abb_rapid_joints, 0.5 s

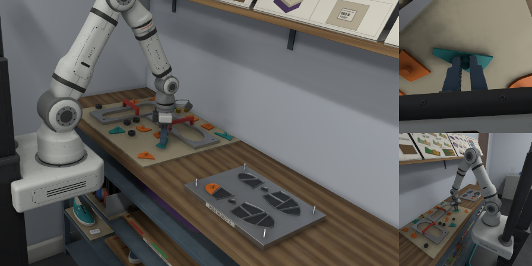R joints 2 23 130 0 27 28, 453 -16 33, 0 0 -100, -51 -86 0, 11. Torso joints 508. Base. Camera -442 -1271 763, 59 69 -41, 78 -62 9
MoveAbsJ [2.4,23.2,130.0,0.1,26.9,28.2], vmax, fine, tool0;
g_MoveTo 11.4;
Set_torso [507.6];
Set_base [0.0,0.0,0.0];

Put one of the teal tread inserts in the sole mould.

MoveAbsJ [12.7,16.8,124.1,0.3,39.1,-4.1], vmax, fine, tool0;
g_MoveTo 0.0;
Set_base [0.1,0.1,0.0];
